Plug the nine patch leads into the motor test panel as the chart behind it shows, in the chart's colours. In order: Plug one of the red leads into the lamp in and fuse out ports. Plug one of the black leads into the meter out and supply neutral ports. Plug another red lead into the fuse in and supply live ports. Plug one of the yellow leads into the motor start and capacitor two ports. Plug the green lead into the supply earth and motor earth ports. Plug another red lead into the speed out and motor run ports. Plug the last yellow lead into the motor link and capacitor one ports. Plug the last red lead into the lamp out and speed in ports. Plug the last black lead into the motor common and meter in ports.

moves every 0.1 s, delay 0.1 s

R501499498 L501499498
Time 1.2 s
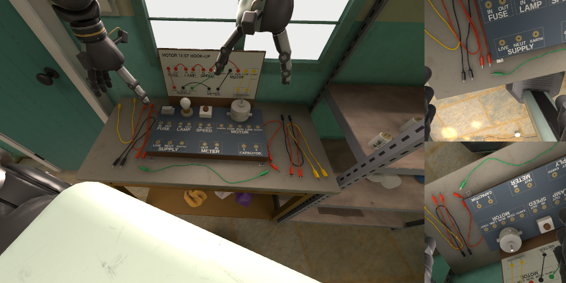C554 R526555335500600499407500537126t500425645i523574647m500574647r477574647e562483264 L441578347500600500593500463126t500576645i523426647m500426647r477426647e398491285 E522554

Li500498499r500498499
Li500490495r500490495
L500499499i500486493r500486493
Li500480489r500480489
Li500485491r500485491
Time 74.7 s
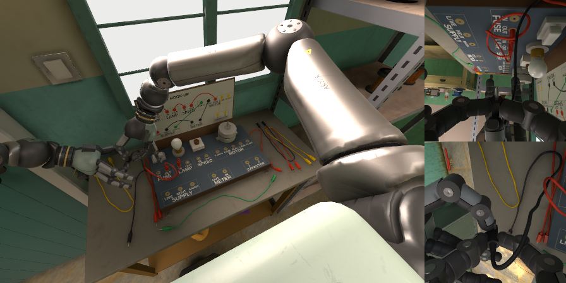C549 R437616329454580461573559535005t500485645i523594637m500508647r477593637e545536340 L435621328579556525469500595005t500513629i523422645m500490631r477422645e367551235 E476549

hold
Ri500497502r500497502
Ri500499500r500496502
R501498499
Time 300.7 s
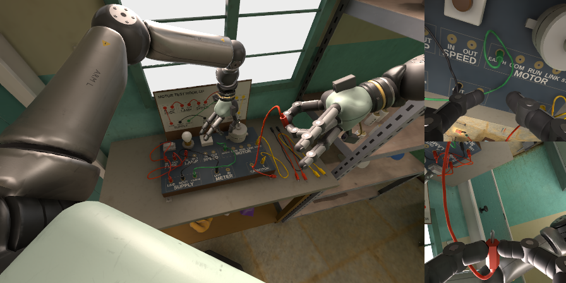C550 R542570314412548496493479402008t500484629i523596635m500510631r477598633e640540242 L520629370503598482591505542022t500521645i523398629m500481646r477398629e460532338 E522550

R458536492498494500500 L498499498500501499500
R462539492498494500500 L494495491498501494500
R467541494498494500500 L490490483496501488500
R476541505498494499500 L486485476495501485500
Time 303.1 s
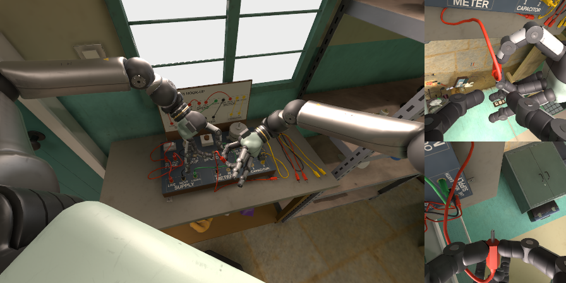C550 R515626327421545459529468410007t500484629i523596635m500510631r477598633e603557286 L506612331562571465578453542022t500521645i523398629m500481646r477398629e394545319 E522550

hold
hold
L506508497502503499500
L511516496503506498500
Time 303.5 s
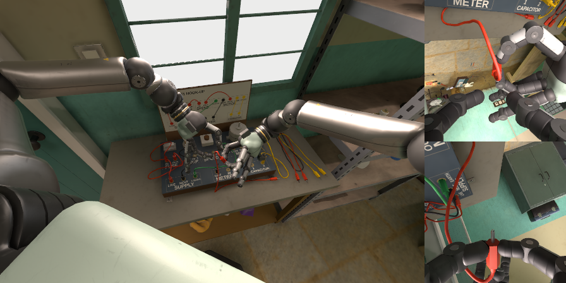C550 R515626327421545459529468410007t500484629i523596635m500510631r477598633e603557286 L507613331561571465578452540022t500521645i523398629m500481646r477398629e395545320 E522550

L513518497
L512517499501501499500
L509513498
L506509497501500500500
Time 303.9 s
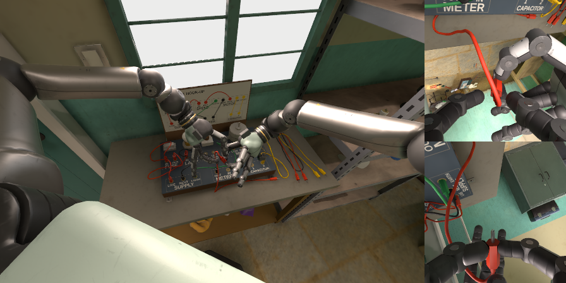C550 R515626327421545458529468410007t500484629i523596635m500510631r477598633e603557286 L511620330561570464579450536022t500521645i523398629m500481646r477398629e399547323 E522550

L504504498
hold
hold
Lt500498500m500501500
Lt500495500m500505500
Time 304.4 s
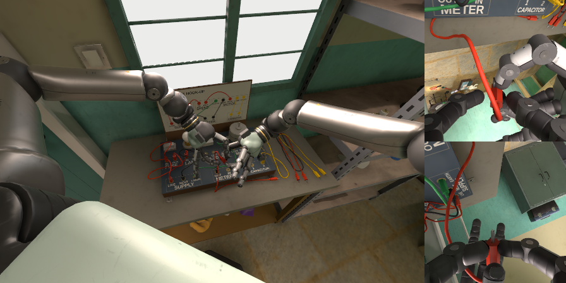C550 R515626327421545459529468410007t500484629i523596635m500510631r477598633e603557286 L513622330561570464579450536022t500521645i523398629m500481646r477398629e401548325 E522550

Lt500495500
Lt500495500m500505500
Lt500495500m500505500
Lt500495500m500505500
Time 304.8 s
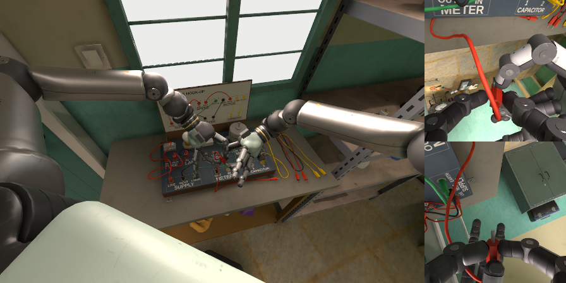C550 R515626327421545459529468410007t500484629i523596635m500510631r477598633e603557286 L513622330561570464579450536012t500516645i523398629m500486646r477398629e401548325 E522550

Rm500494497 Lt500497500m500505500
Lt500494498m500508497r500501501
Lt500484492i500504504m500524487r500503503
Lt500474485i500506505m500536476r500505504
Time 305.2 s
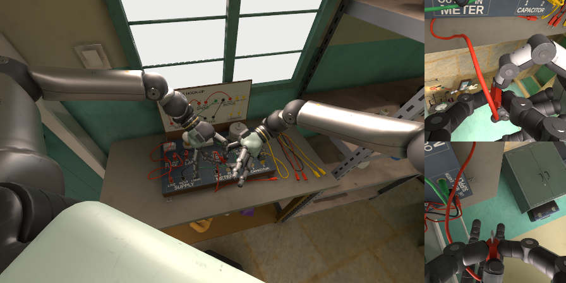C550 R515626327421545458529468410007t500484629i523596635m500510631r477598633e603557286 L513622330561570464579450536008t500514645i523398629m500488647r477398629e401548325 E522550

Lt500472483i500506505m500538473r500506505
Li500506505m500539473r500506505
Lt500473485i500506505r500506505
Lt500474485i500507505r500507505
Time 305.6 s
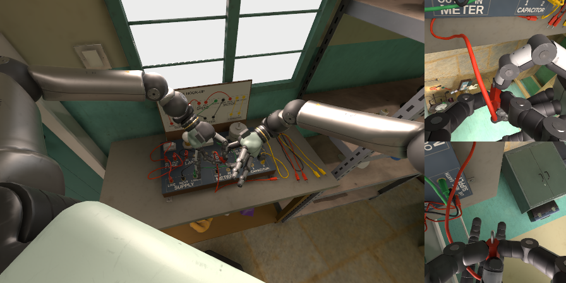C550 R515626327421545458529468410007t500484629i523596635m500510631r477598633e603557286 L513622330561570464579450536005t500512644i523404635m500489646r477404635e401548325 E522550

Lr500507504
Lr500507504
Li500504503r500507504
Li500505503r500507504
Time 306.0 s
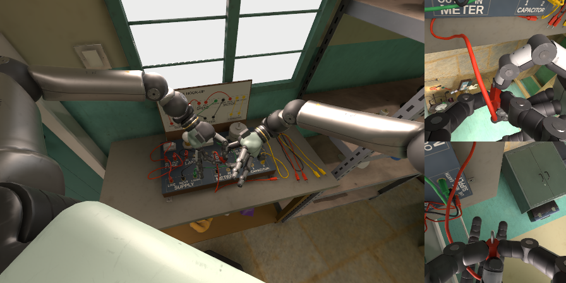C550 R515626327421545458529468410007t500484629i523596635m500510631r477598633e603557286 L513622330561570464579450536005t500512644i523411640m500489646r477413640e401548325 E522550

Li500504502r500507504
Li500501500r500507503
Li500501500
Li500503502
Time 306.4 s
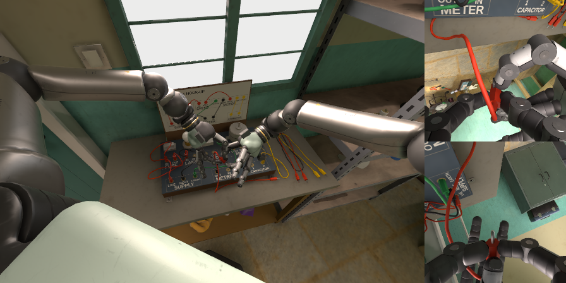C550 R515626327421545458529468410007t500484629i523596635m500510631r477598633e603557286 L513622330561570464579450536005t500512644i523415642m500489646r477421644e401548325 E522550

Li500505502
Rt500502499m500497498
Rt500501500m500499500
Rt500499500m500501500 Li500503501
hold
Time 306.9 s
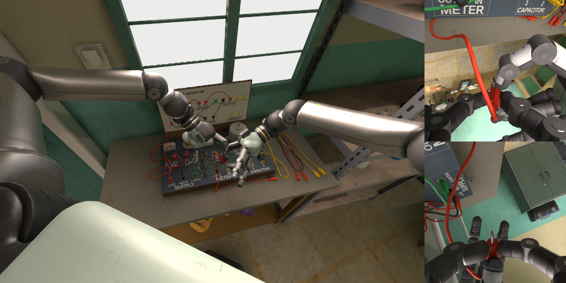C550 R515626327421545458529468410008t500484629i523596635m500510631r477598633e603557286 L513622330561570464579450536005t500512644i523420644m500489646r477423645e401548325 E522550

R501499498t500498500m500501500
Rm500502500
Rt500494500m500505500
Rt500494500i500504497m500508500r500502498 L501499498
Rt500496500i500505496r500503497
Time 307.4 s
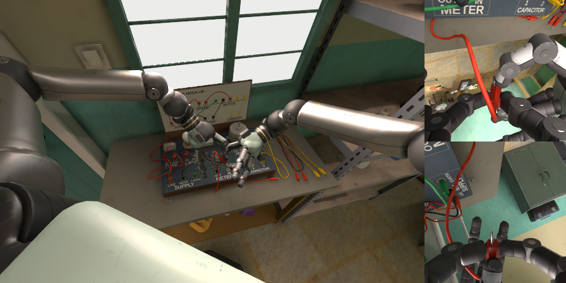C550 R515626327421545458529468410013t500482629i523596635m500513631r477598633e603557286 L513622330561570464579450536005t500512644i523422645m500489646r477423645e401548325 E522550

Rt500499500i500505496r500504497
Rt500501500i500503497m500502499
hold
Ri500502498r500502498
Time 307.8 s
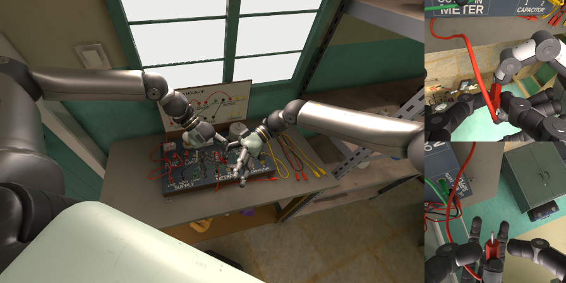C550 R515626327421545458529468410023t500478629i523601631m500519631r477600631e603557286 L513622330561570464579450536005t500512644i523422645m500489646r477423645e401548325 E522550

Ri500504496
Ri500504496r500501499
Ri500503497
hold
Ri500502498
hold
R502499498
hold
Ri500503498
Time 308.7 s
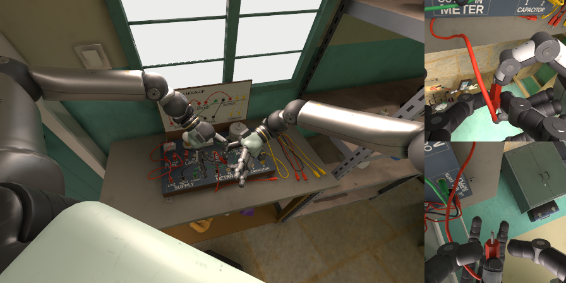C550 R515626327421545459529468410022t500479629i523598633m500519630r477602629e603557286 L513622330561570464579450536005t500512644i523422645m500489646r477423645e401548325 E522550

hold
Ri500504496
R502499499 L500498499
R511502501 L496494501
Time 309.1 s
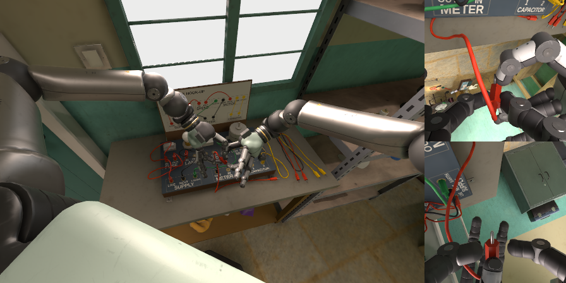C550 R515626327421545458529468410022t500479629i523601631m500519630r477602629e603557286 L513622330561570464579450536005t500512644i523422645m500489646r477423645e401548325 E522550

R521505502500500499500 L492489504e496493496
R527507503502500493500 L490487505
R529507503504501486500 L491487504
R532508503505502482500 L494491502
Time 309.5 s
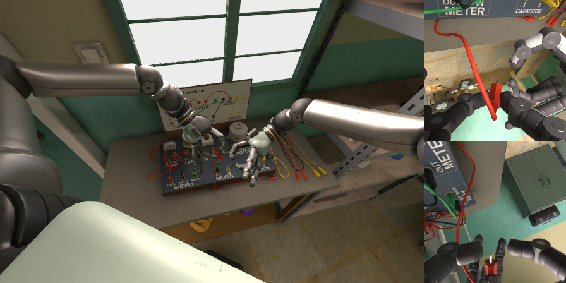C550 R525628329426554460525467409022t500479629i523602629m500519630r477602629e604551285 L509616332561570464579450536005t500512644i523422645m500489646r477423645e398545322 E522550

R534512502505502482500
R536513502506502483500e499475498
R537513502506502482500e499476498
R537513502506503482500
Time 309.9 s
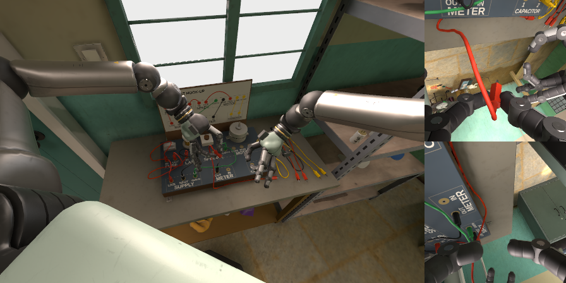C550 R539634330439572467515469406022t500479629i523602629m500519630r477602629e605544284 L508616333561570464579450536005t500512644i523422645m500489646r477423645e398545322 E522550

R537515501506503482500
R537515502506503483500
R536517501507503483500e503498498
R534520500507503482500e507508498
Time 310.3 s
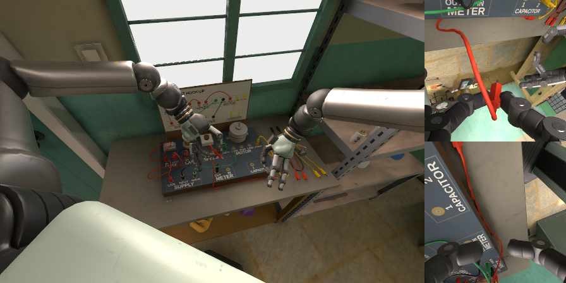C550 R557642332461590478502477403022t500479629i523602629m500519630r477602629e607537282 L508616333561570464579450536005t500512644i523422645m500489646r477423645e398545322 E522550

R532522500507504482500
R527524500507504483500
R522524500507503483500e499512503
R516525499508503483500
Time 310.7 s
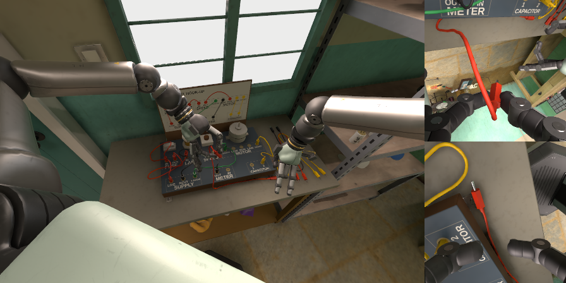C550 R569652333482598488493486401022t500479629i523602629m500519630r477602629e608539282 L508617333561570464579450536005t500512644i523422645m500489646r477423645e397545322 E522550

R511524499508504485500
R507523499505502490500e496517505
R504520499e500521503
R502512499e499515502
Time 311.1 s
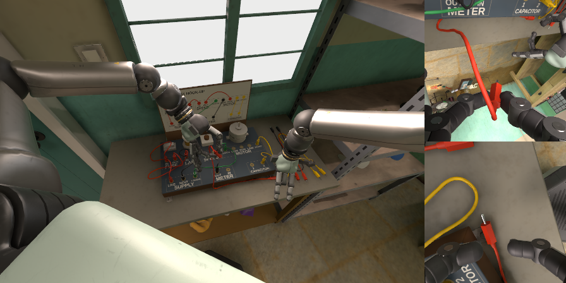C550 R573663333499600496488496401022t500479629i523602629m500519630r477602629e607545283 L508616333561570464579450536005t500512644i523422645m500489646r477423645e398545322 E522550

hold
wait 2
R501502498
Rt500499502
Rt500498502
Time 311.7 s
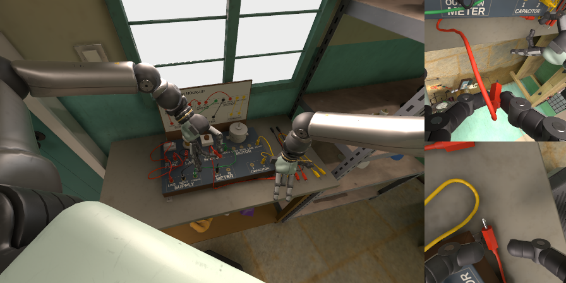C550 R574664334500600497488497401021t500480628i523602629m500519630r477602629e608549284 L508617333561570464579450536005t500512644i523422645m500489646r477423645e398545322 E522550

L501500499
Rt500498502
hold
L501499499
Lt500475486m500540472
R503504497499497501500t500497503
R507506497499492501500
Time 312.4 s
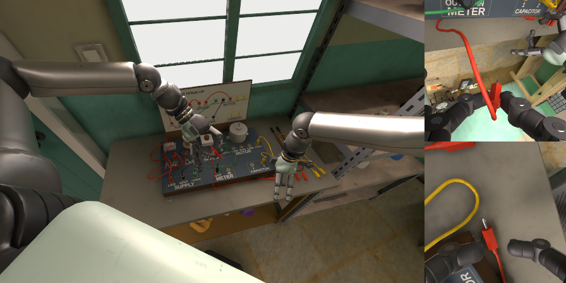C550 R574664334500600498488497401021t500480628i523602629m500519630r477602629e608549284 L508617333561570464579450536005t500512644i523422645m500489646r477423645e398545323 E522550

R511509496499487500500
R513511496498486500500
R509514497498489500500t500496503e500513501
R504512499499494500500e499515501
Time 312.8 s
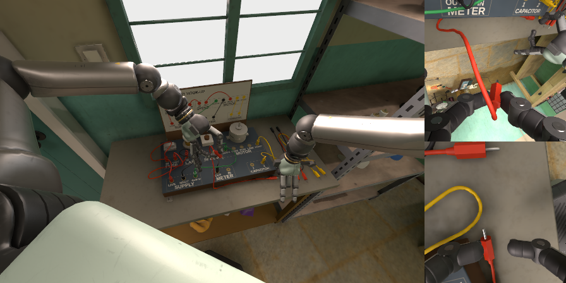C550 R577666334500600498504498400022t500479630i523602629m500519630r477602629e609549283 L508617333561570464579450536005t500512644i523422645m500489646r477423645e398545323 E522550

R501509498t500501499e499512501
R499506498
R499505495500504500500t500502498
R500502492500510500500
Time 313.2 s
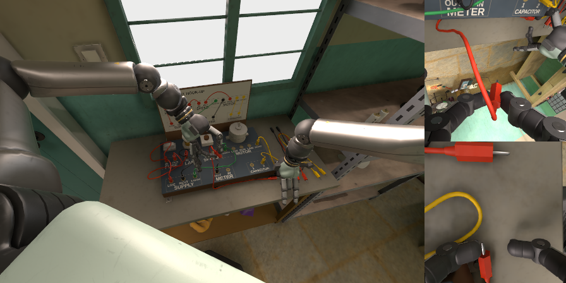C550 R578671333500600497509497400024t500478630i523602629m500519630r477602629e609553283 L508617333561570464579450536005t500512644i523422645m500489646r477423645e398545322 E522550

R500500488500514500500
R500499486500515500500
R498499486500516500500
R497500487500516500500
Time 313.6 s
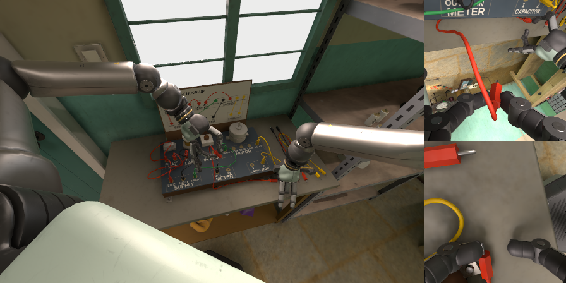C550 R577672329500600497491497400023t500479629i523602629m500519630r477602629e612555281 L508617333561570464579450536005t500512644i523422645m500489646r477423645e398545322 E522550

R496500488500515501500
R496499488500515500500
R495499488500515500500
R495499488500515500500
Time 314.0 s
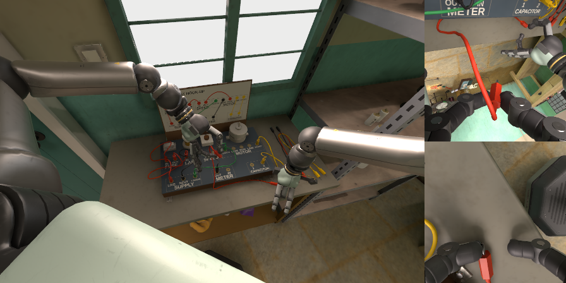C550 R576672324499600497468496405023t500479629i523602629m500519630r477602629e615557278 L508617333561570464579450536005t500512644i523422645m500489646r477423645e398545322 E522550

R496500492500511500500
R497500501499503501500
R499500507498498501500
R499500508498496501500
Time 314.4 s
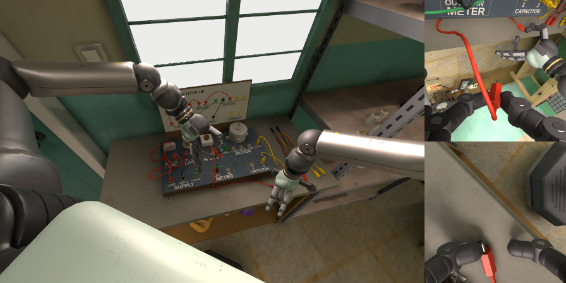C550 R574672322498600496454496411023t500479629i523602629m500519630r477602629e616559277 L508617333561570464579450536005t500512644i523422645m500489646r477423645e398545322 E522550

R497500506498496501500
R494500505
R493499502
R497499500
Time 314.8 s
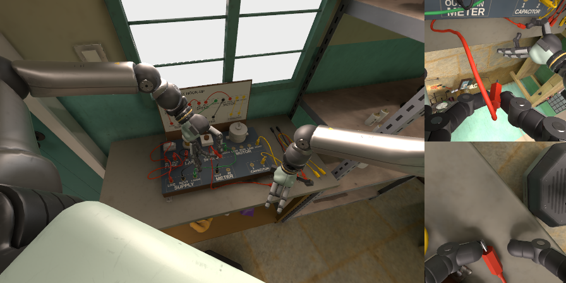C550 R572672325497600493459492409023t500479629i523602629m500519630r477602629e613559280 L508617333561570464579450536005t500512644i523422645m500489646r477423645e398545322 E522550

hold
hold
hold
hold
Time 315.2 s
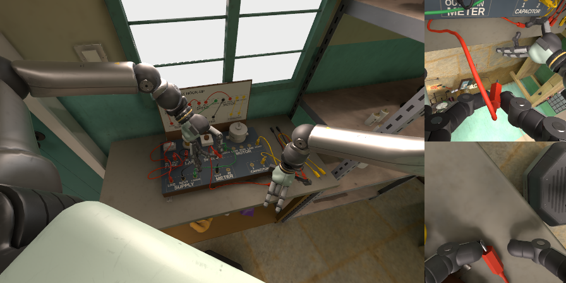C550 R571672325497600493459493409023t500479629i523602629m500519630r477602629e612559280 L508617333561570464579450536005t500512644i523422645m500489646r477423645e398545322 E522550

R500490499
R500481499
R501477499
R501479498
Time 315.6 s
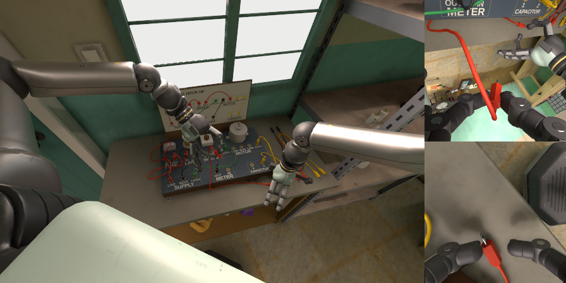C550 R571667325497600493458493409023t500479629i523602629m500519630r477602629e613555279 L508617333561570464579450536005t500512644i523422645m500489646r477423645e398545322 E522550

R501486499
hold
hold
hold
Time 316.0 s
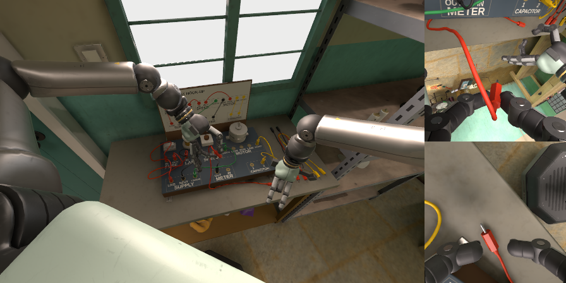C550 R572663325497600493458493409023t500479629i523602629m500519630r477602629e614553279 L508617333561570464579450536005t500512644i523422645m500489646r477423645e398545322 E522550

hold
R499505499502506499500e499503502
R499511500504510499500e500506501
R500516500503508499500e498511502
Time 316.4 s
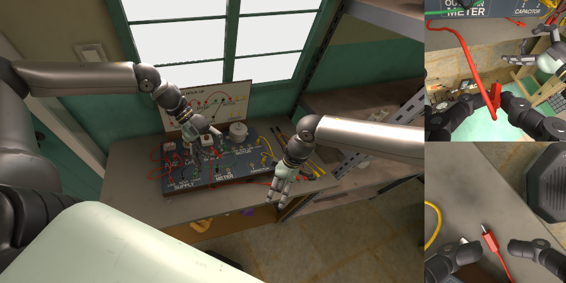C550 R571663326497600494456494411023t500479629i523602629m500519630r477602629e614553279 L508617333561570464579450536005t500512644i523422645m500489646r477423645e398545322 E522550

R501517500
R500515499
R500510498500501500500
R499505494500506500500
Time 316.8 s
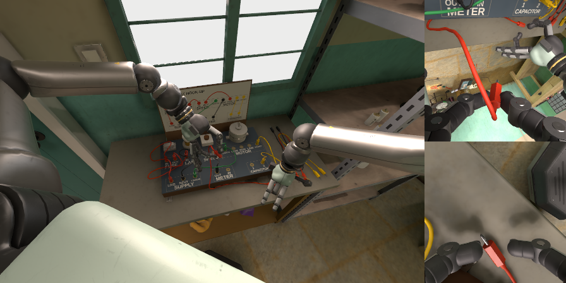C550 R571671326498600497449496414023t500479629i523602629m500519630r477602629e613559280 L508617333561570464579450536005t500512644i523422645m500489646r477423645e398545322 E522550

R498501490500512500500
R498500488501515500500
R497500488501516500500
R496499488500516500500
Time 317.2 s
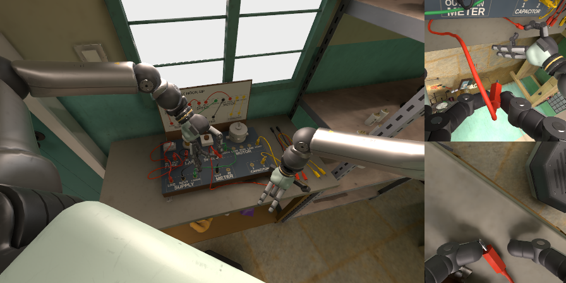C550 R570672323498600497437497422023t500479629i523602629m500519630r477602629e615560278 L508617333561570464579450536005t500512644i523422645m500489646r477423645e398545322 E522550

R495499489500516501500
R495499490500516501500
R495500490500513500500
R497499495500502500500
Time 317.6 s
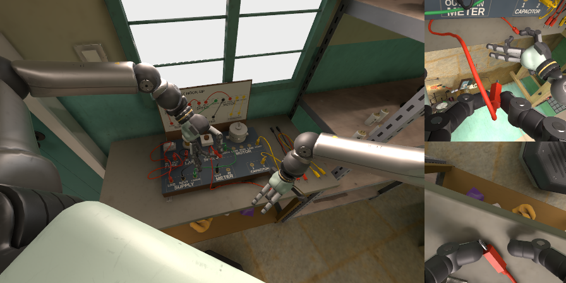C550 R568672319497600498420496440023t500479629i523602629m500519630r477602629e618563275 L508617333561570464579450536005t500512644i523422645m500489646r477423645e398545322 E522550

R500500499499490500500
R502500501499484501500
R502500502499484501500
R503499501499484501500
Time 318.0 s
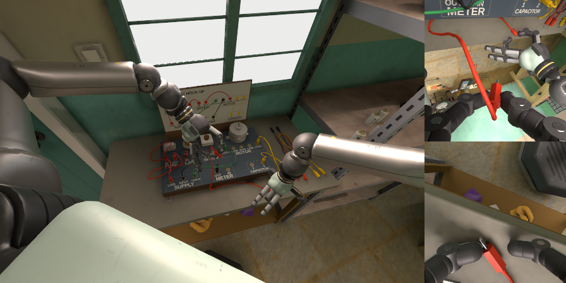C550 R568672318496600497427495432023t500479629i523602629m500519630r477602629e617562276 L508617333561570464579450536005t500512644i523422645m500489646r477423645e398545322 E522550

R502499501499483501500e494494506
R502500501499483501500
R501500502500485501500
R498500502500490500500
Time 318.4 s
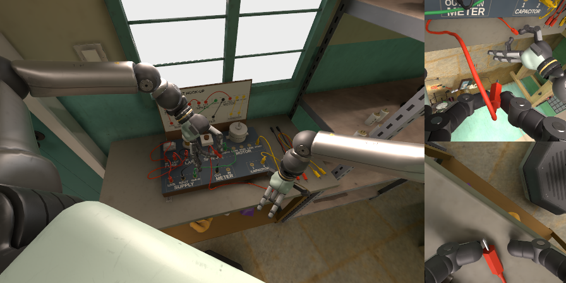C550 R569672319496600494446493416023t500479629i523602629m500519630r477602629e615560278 L508616333561570464579450536005t500512644i523422645m500489646r477423645e398545322 E522550

R494499503
R495499502500500500500
hold
Lt500475487m500540471
